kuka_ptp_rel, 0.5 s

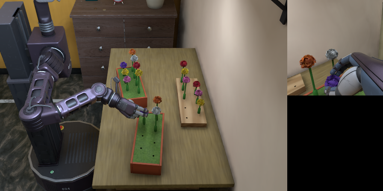R joints 120 99 -117 128 -152 57 -58, 475 -406 147, 74 23 -63, 45 -87 21, 27, tips 13 19 104, 20 57 105, 5 61 105, -8 35 49, -18 34 45. Torso joints 522. Base. Camera 402 -1257 965, 6 76 -65, 100 -8 0

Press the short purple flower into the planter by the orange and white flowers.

PTP_REL {A1 -1.19, A2 -0.01, A3 -1.60, A4 -0.27, A5 -2.81, A6 -1.35, A7 2.27}
GRIP(12.1)
SET_thumb({thumb_x 0.0, thumb_y 1.3, thumb_z -0.6})
SET_middle({middle_x 0.0, middle_y -1.1, middle_z 0.0})
SET_ring({ring_x 0.0, ring_y 0.7, ring_z -1.4})
SET_little({little_x -0.1, little_y 0.6, little_z -0.9})
